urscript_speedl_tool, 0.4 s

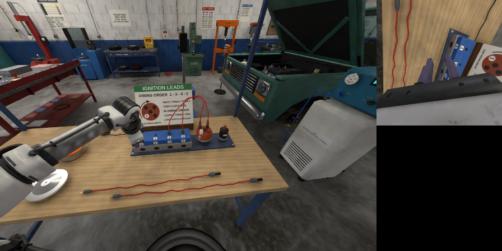R -243 413 404, -22 94 28, -57 -35 74, 30. Base. Camera 655, 0 62 79, 100 0 0

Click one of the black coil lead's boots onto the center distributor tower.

speedl(in_tool([0.000, 0.000, 0.000, 0.00, 0.00, 0.00]), a=5)
rq_move(187)
set_base([0.044, 0.164, 0.005])
